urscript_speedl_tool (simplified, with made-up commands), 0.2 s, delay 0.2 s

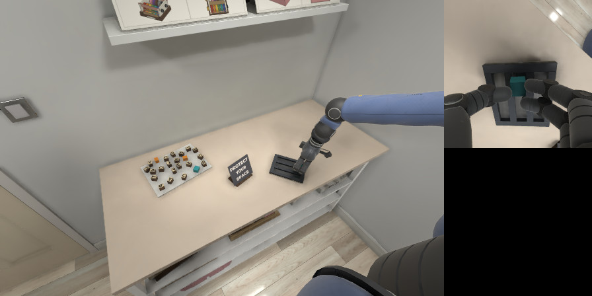R 383 769 652, -9 99 12, -50 6 -86, 15, tips 0 -21 159, 15 19 160, -15 15 159. Camera 817, 0 70 71, 100 0 0

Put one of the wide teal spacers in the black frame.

speedl(in_tool([0.000, 0.003, 0.012, 0.00, 0.00, 0.00]), a=5)
rq_move(255)
set_thumb([0.000, 0.000, 0.000])
set_index([0.000, 0.000, 0.000])
set_middle([0.000, 0.000, 0.000])
